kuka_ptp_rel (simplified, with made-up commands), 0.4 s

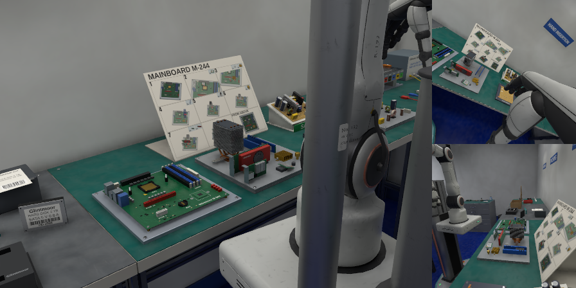R joints 77 -2 101 11 90 -111, 294 -406 320, 0 0 -100, 100 0 0, 136, tips 21 -16 175, 30 148 177, 6 149 178, -18 150 173, -40 147 146. Torso joints 523. Base. Camera -405 485 534, 82 -43 -38, -48 -88 -4

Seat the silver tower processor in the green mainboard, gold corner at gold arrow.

SET_base({forward 22.3, left -9.0, turn_left 0.01})
